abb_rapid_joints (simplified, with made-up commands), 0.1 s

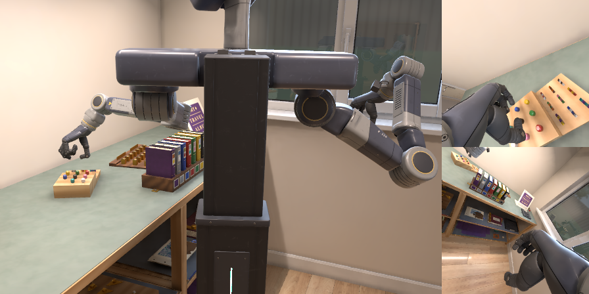R joints 99 63 -43 107 99 -104 -37, 324 -415 290, 14 0 -99, 78 62 11, 50, tips 15 14 124, 21 79 125, 4 79 125, -13 80 122, -27 82 109. L joints 0 72 80 66 -97 -65 38, 454 577 110, -11 -3 -99, 15 -99 1, 17, tips 17 -24 107, 17 -69 108, 6 -44 74, -10 -40 66, -21 -39 60. Torso joints 632. Base. Camera -995 16 590, 96 1 -28, 2 -100 2
T_ROB_R: MoveAbsJ [99.2,62.9,-42.6,106.7,99.3,-104.3,-37.0], v10, fine, tool0;
T_ROB_R: g_MoveTo 49.7;
T_ROB_R: Set_thumb [14.5,14.4,124.0];
T_ROB_R: Set_index [20.9,78.9,125.3];
T_ROB_R: Set_middle [4.3,79.4,125.0];
T_ROB_R: Set_ring [-12.7,80.4,121.5];
T_ROB_R: Set_little [-27.2,82.0,109.2];
T_ROB_L: MoveAbsJ [-0.1,72.0,80.4,66.1,-96.8,-65.0,38.1], v10, fine, tool0;
T_ROB_L: g_MoveTo 17.1;
T_ROB_L: Set_thumb [17.2,-24.3,106.8];
T_ROB_L: Set_index [17.2,-69.2,107.8];
T_ROB_L: Set_middle [5.8,-43.7,74.4];
T_ROB_L: Set_ring [-9.6,-40.0,66.5];
T_ROB_L: Set_little [-21.1,-38.7,59.8];
Set_torso [631.8];
Set_base [0.0,0.0,0.0];

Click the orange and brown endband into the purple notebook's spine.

T_ROB_R: g_MoveTo 49.9;
T_ROB_R: Set_thumb [14.7,14.1,124.0];
T_ROB_R: Set_index [20.8,79.6,125.0];
T_ROB_R: Set_middle [4.3,79.4,124.8];
T_ROB_R: Set_ring [-12.8,80.2,121.5];
T_ROB_R: Set_little [-27.3,82.4,108.8];
T_ROB_L: MoveAbsJ [2.5,72.4,79.2,61.4,-97.0,-64.9,40.9], v200, fine, tool0;
T_ROB_L: g_MoveTo 15.0;
T_ROB_L: Set_thumb [17.2,-23.3,106.8];
T_ROB_L: Set_index [17.2,-67.2,107.8];
T_ROB_L: Set_middle [6.8,-43.7,74.4];
T_ROB_L: Set_ring [-9.6,-40.0,65.5];
T_ROB_L: Set_little [-21.1,-39.7,59.8];
Set_base [0.0,-0.1,0.0];
